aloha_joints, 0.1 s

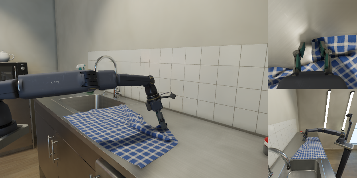R joints -15 82 69 36 -83 69 44, 711 320 929, 35 4 -94, 14 -99 0, 48. Camera 641 -544 1247, -9 98 -17, 100 9 2
[-0.254, 1.438, 1.203, 0.631, -1.443, 1.201, 0.761, 0.50]

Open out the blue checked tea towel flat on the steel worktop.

[-0.193, 1.431, 1.232, 0.699, -1.420, 1.155, 0.768, 0.50]
